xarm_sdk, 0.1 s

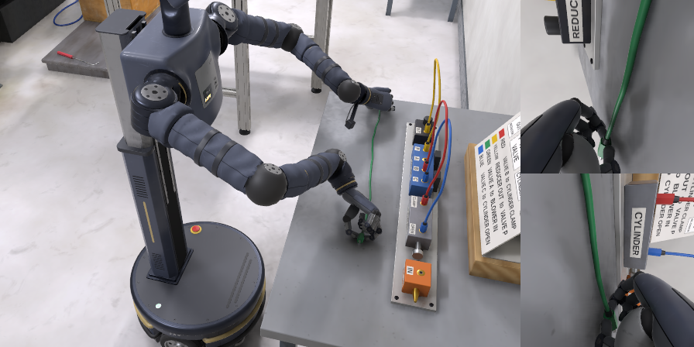R 600 -208 5, 2 -76 -65, 100 3 0, 2, tips 18 34 106, 18 58 108, 7 44 64, -10 41 57, -21 41 52. L 584 414 6, -2 76 -65, -100 -2 0, 3, tips 19 -34 106, 18 -58 108, 6 -45 63, -10 -42 56, -22 -41 51. Base. Camera 596 -1118 1057, -21 71 -68, 96 27 -1
right.set_servo_cartesian([599.9, -208.1, 5.3, 179.9, 49.6, 91.5])
right.set_gripper_position(15)
right.move_thumb(17.9, 34.3, 105.8)
right.move_index(18.3, 58.3, 107.8)
right.move_middle(6.6, 43.6, 63.7)
right.move_ring(-9.7, 40.9, 57.3)
right.move_little(-21.4, 40.9, 51.7)
left.set_servo_cartesian([583.6, 413.6, 6.4, -179.9, 49.4, -88.7])
left.set_gripper_position(23)
left.move_thumb(18.6, -33.8, 106.0)
left.move_index(18.3, -58.1, 107.9)
left.move_middle(6.2, -44.8, 62.8)
left.move_ring(-9.7, -41.5, 56.4)
left.move_little(-21.7, -41.5, 51.3)
base.move(0.0, 0.0, 0.0)

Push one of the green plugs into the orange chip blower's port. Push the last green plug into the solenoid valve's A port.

right.set_servo_cartesian([599.8, -210.1, 19.1, 179.9, 44.5, 91.6])
right.set_gripper_position(0)
right.move_thumb(18.9, 45.3, 99.8)
right.move_index(21.3, 45.3, 100.8)
right.move_middle(6.6, 44.5, 63.2)
right.move_ring(-10.5, 41.6, 56.6)
right.move_little(-21.4, 41.9, 50.7)
left.set_servo_cartesian([583.1, 411.5, 20.1, -179.9, 44.3, -88.7])
left.set_gripper_position(0)
left.move_thumb(18.6, -42.8, 101.0)
left.move_index(20.3, -48.1, 101.9)
left.move_middle(6.2, -45.8, 61.8)
left.move_ring(-10.7, -42.4, 55.5)
left.move_little(-21.7, -42.5, 50.3)
base.move(0.1, 0.0, 0.0)
